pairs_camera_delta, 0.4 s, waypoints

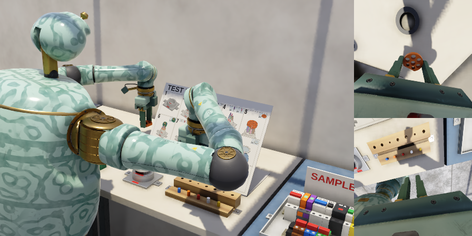R 59 143 1254, -2 93 37, 82 22 -52, 15. L -125 16 1793, -1 93 38, 34 -35 87, 48. Base. Camera 748, 2 -93 -37

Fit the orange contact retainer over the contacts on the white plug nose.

L: position x=-50 y=-29 z=-109 rotation rx=-1.0 ry=+23.2 rz=+9.8 grip=-9 | base forward=+0 left=+0 turn_left=+0.0
